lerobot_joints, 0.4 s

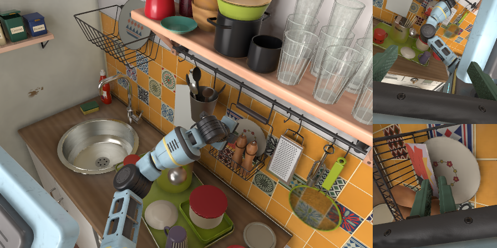R joints 101 16 54 84 124 83 -119, 411 -759 398, 38 -68 -63, 31 -55 77, 13. L joints 96 25 -5 119 -73 89 39, 284 114 579, 13 -96 -24, -93 -20 32, 110. Torso joints 497. Camera -282 -286 1148, 70 -28 -66, -32 -95 7
{"right_j1.pos": 101.2, "right_j2.pos": 15.9, "right_j3.pos": 53.8, "right_j4.pos": 83.9, "right_j5.pos": 123.7, "right_j6.pos": 82.6, "right_j7.pos": -118.9, "right_grip.pos": 12, "left_j1.pos": 96.2, "left_j2.pos": 24.8, "left_j3.pos": -5.2, "left_j4.pos": 119.0, "left_j5.pos": -72.7, "left_j6.pos": 89.5, "left_j7.pos": 39.4, "left_grip.pos": 100, "t1.pos": 497.5}

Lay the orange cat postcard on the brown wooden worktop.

{"right_j1.pos": 100.7, "right_j2.pos": 16.5, "right_j3.pos": 54.5, "right_j4.pos": 82.7, "right_j5.pos": 124.4, "right_j6.pos": 81.4, "right_j7.pos": -118.4, "right_grip.pos": 12, "left_j1.pos": 96.2, "left_j2.pos": 24.8, "left_j3.pos": -5.2, "left_j4.pos": 119.0, "left_j5.pos": -72.7, "left_j6.pos": 89.5, "left_j7.pos": 39.4, "left_grip.pos": 100, "t1.pos": 497.5}
